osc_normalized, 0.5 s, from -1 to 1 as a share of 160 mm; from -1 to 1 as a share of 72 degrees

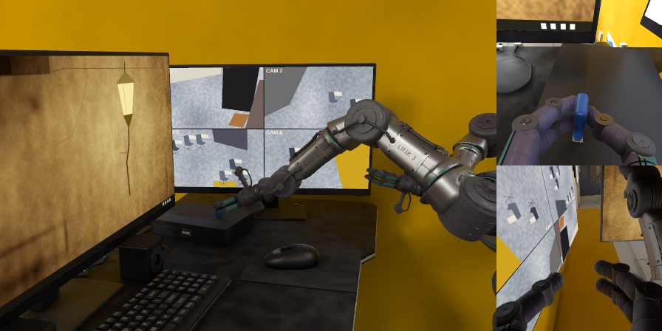R 332 112 154, 72 64 26, -67 74 0, 22, tips 0 -17 96, 8 16 97, -8 16 97. L 493 416 79, 71 56 -43, 62 -79 -2, 2, tips 0 8 95, 8 -5 96, -8 -5 96. Camera -493 910 413, 85 -49 -21, -50 -87 -1

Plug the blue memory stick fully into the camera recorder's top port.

[0.000, 0.000, 0.000, 0.000, 0.000, 0.000, 0.46, 0.000, 0.000, 0.000, 0.000, 0.000, 0.000, 0.000, 0.000, 0.000, -0.001, -0.004, -0.017, 0.000, 0.000, 0.000, 1.00, 0.000, -0.006, -0.018, 0.000, -0.005, 0.011, 0.000, -0.005, 0.011]
